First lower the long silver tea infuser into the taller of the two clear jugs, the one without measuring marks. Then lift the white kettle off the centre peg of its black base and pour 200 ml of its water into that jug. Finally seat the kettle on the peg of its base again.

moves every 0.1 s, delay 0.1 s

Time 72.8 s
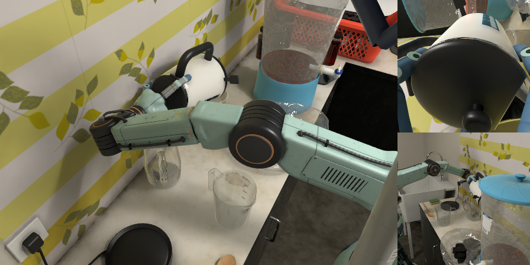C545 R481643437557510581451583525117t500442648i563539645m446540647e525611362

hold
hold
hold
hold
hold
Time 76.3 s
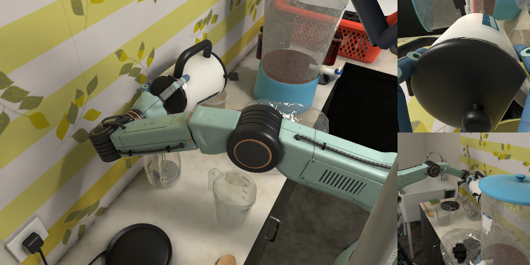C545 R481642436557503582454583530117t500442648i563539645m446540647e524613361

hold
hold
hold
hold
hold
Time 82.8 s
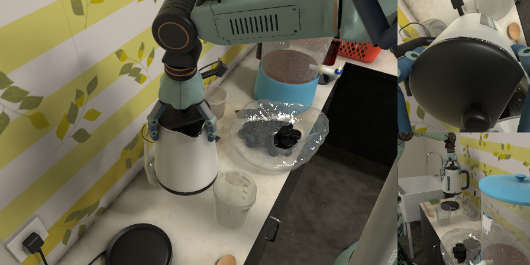C545 R485627380498599513506513401116t500440647i562537645m445537647e569551351

R474526467500483501500
R474530468500483500500i450467492m548470489
R474532471500484500500
R475534474500485501500
R475537477500485501500
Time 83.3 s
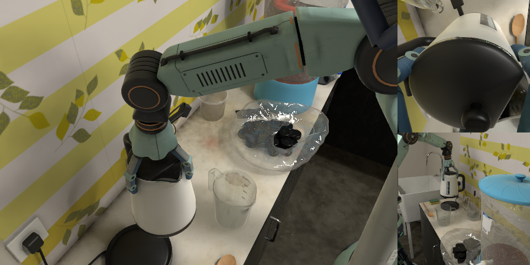C545 R470645363495599511537512408116t500439647i562537646m446537647e556559347

R477537480500486501500
R479535484500487501500
R482531487501489502500
R487522491501493502500
R492512494501496501500
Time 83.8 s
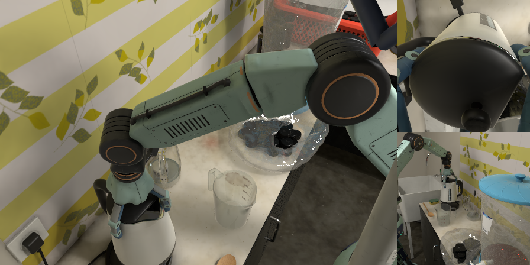C545 R458666353492599509558512420116t500439647i562537646m446537647e543569345

R497503498500498501500
hold
hold
hold
R501496500500500501500
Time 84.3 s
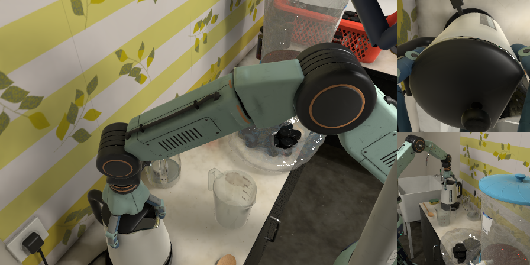C545 R457669352491599508560512421116t500439647i562537646m446537647e542571344

hold
R503492501500501501500
R506485504500503501500
R511475507500506501500
R516467510500509500500
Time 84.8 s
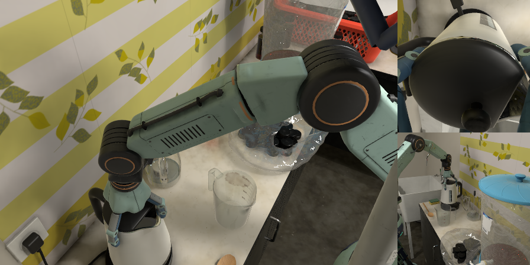C545 R458666354490599508558512419116t500439647i562537646m446537647e546567345

R520460514500511500500
R523455518500513500500
R525455521500515500500
R527456524500516500500t499534495i451468492m547470489
R527459526501516500500
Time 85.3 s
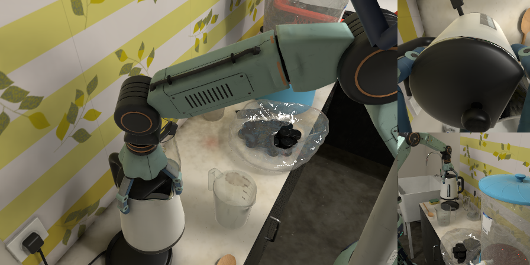C545 R470645363492599510536512408116t500439647i562537646m446537647e560556348

R527460528501516499500
R527462531501517499500
R527466534501517500500
R527470535501517500500
R525474535502518500500
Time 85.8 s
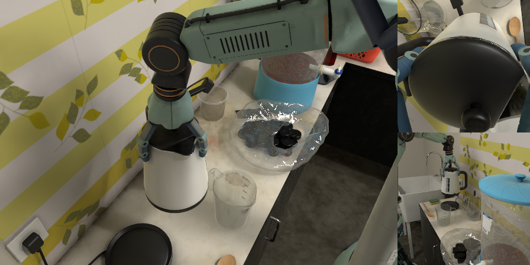C545 R485627380496599512506512401116t500439647i562536646m446537647e572550352

R522479536503518501500
R521482537504517501500
R519487536505517501500
R517490535506517501500
R515494535507517501500
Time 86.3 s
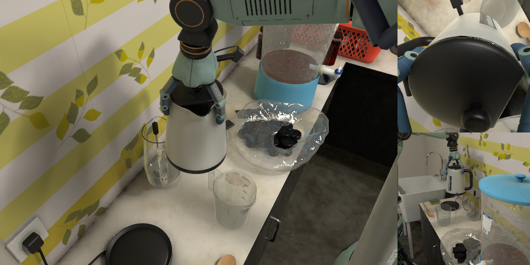C545 R496619400499598518472517405116t500439647i563536645m446537647e577549355

R513498535507517501500
R511502534507516500500
R508505532508516500500
R505509530508516500500
R502512530508517500500t499535496i450470493m546469490
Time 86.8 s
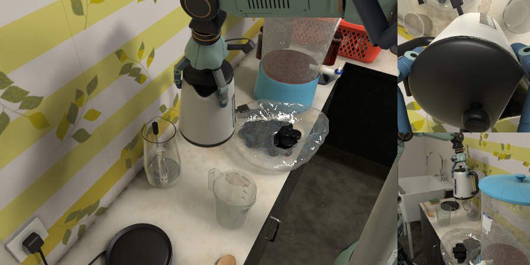C545 R503622419506596529444527421116t500439647i563536645m446537647e575551360

R500516529509516499500
R497519528509516499500
R494522525509516498500
R491526524509516498500
R487529522509515497500
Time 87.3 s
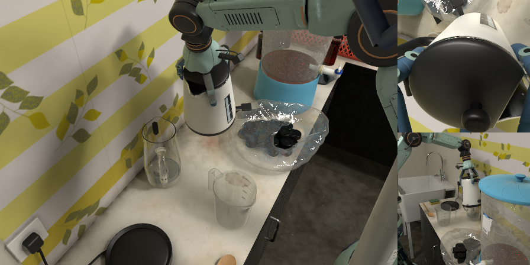C545 R502634435518591538424538447116t500439647i562537645m446537647e562562369

R484532520509515497500
R482532516509513497500
R483531513508508497500
R486523508507504497500
R490515505506502498500
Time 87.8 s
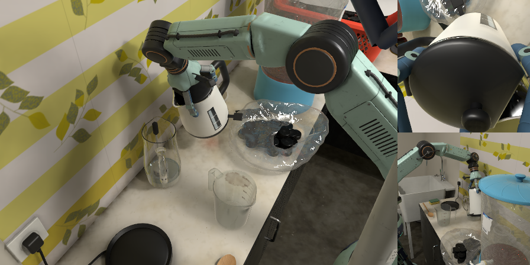C545 R493652446532584543417547470116t500440647i562537645m446537647e546581376

R494507502
hold
hold
R500496498502500498500
hold
